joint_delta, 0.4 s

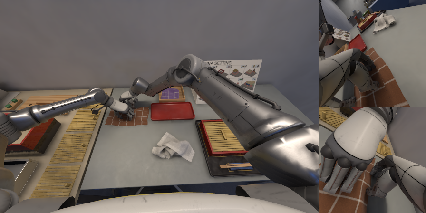R joints 92 5 -132 56 15 18 97, 652 197 837, 0 2 -100, 25 97 2, 41, tips 14 22 134, 25 80 135, 6 80 135, -11 80 132. L joints 46 59 -61 107 97 -53 -51, 555 203 836, 2 -1 -100, 7 100 -1, 42, tips 14 -22 134, 25 -80 135, 7 -80 135, -11 -80 131. Torso joints 758. Base. Head -3 50. Camera 132 -2 1452, 64 -3 -77, -5 -100 0

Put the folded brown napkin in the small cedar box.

R491501506496498499491503t500497500i500500500m500500500r500500500 L493506498512495504505499t500499500i500500500m500500500r500500500 B500500500 E500500
